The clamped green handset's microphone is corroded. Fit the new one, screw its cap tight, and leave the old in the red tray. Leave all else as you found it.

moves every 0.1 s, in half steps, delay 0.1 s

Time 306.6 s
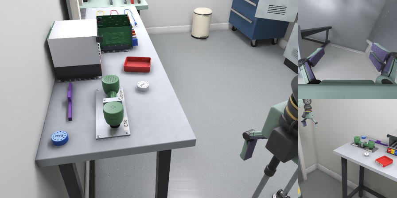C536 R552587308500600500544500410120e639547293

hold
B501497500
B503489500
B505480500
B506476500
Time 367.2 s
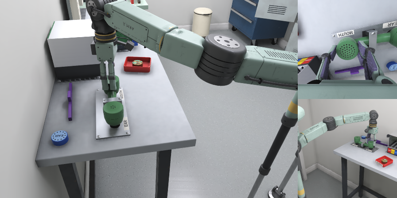C536 R468609426500600500488500401057e541563374

hold
hold
R500500500500504500519
hold
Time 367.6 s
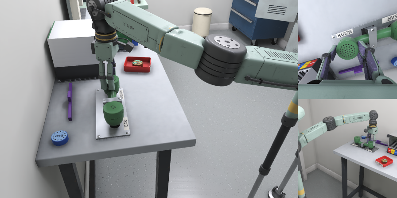C536 R468609426500600500486500401057e541563374

hold
hold
hold
hold
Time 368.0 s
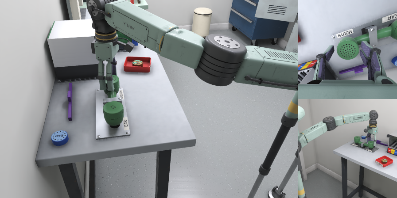C536 R468609426500600500485500401076e541563374

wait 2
R500496500
R500482500
R503462501500500500524
R515448501
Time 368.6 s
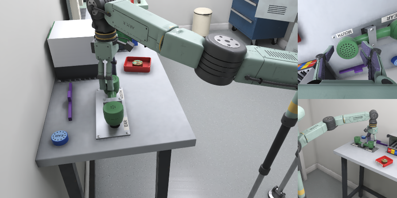C536 R468607426500600500485500401076e541561374

R532438500
R548436499
R556438498
R551448500
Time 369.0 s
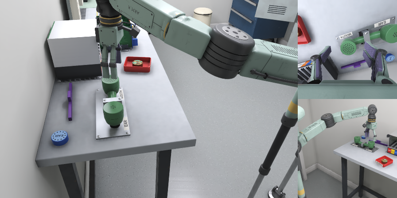C536 R476594426499600500485500401099e544554368

R536464501
R517484501
hold
hold
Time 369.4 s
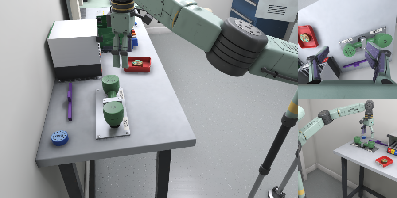C536 R482587426499600500485500401100e545552366

R500500500
hold
hold
hold
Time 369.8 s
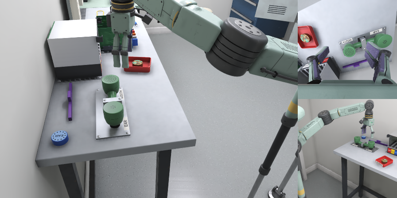C536 R482587426500600500485500401100e545552366

hold
hold
hold
hold
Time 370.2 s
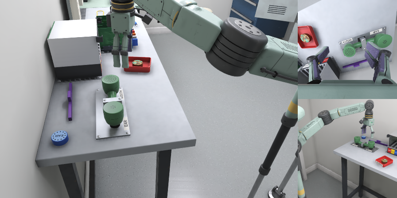C536 R482587426500600500485500401100e545552366

done
